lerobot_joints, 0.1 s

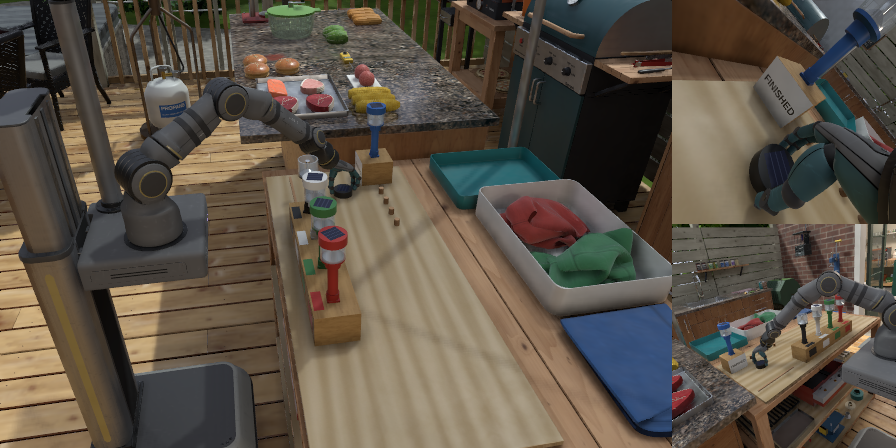R joints -29 53 1 78 -37 15 48, 582 276 33, 0 0 -100, 97 25 0, 60, tips 13 3 104, 20 75 105, 5 76 105. Torso joints 532. Base. Camera 281 -1167 872, 16 82 -55, 98 -19 0
{"j1.pos": -28.8, "j2.pos": 53.4, "j3.pos": 0.7, "j4.pos": 78.2, "j5.pos": -37.4, "j6.pos": 15.2, "j7.pos": 48.0, "grip.pos": 75, "thumb_x.pos": 12.9, "thumb_y.pos": 2.8, "thumb_z.pos": 104.3, "index_x.pos": 20.1, "index_y.pos": 75.1, "index_z.pos": 105.2, "middle_x.pos": 5.2, "middle_y.pos": 76.2, "middle_z.pos": 105.1, "t1.pos": 532.1, "forward.pos": 0.0, "left.pos": 0.0, "turn_left.pos": 0.0}

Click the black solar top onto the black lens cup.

{"j1.pos": -29.1, "j2.pos": 53.9, "j3.pos": 0.2, "j4.pos": 78.2, "j5.pos": -37.5, "j6.pos": 14.6, "j7.pos": 48.4, "grip.pos": 62, "thumb_x.pos": 12.9, "thumb_y.pos": 8.8, "thumb_z.pos": 104.3, "index_x.pos": 20.1, "index_y.pos": 69.1, "index_z.pos": 105.2, "middle_x.pos": 5.2, "middle_y.pos": 71.2, "middle_z.pos": 105.1, "t1.pos": 532.1, "forward.pos": 0.1, "left.pos": 0.0, "turn_left.pos": 0.0}
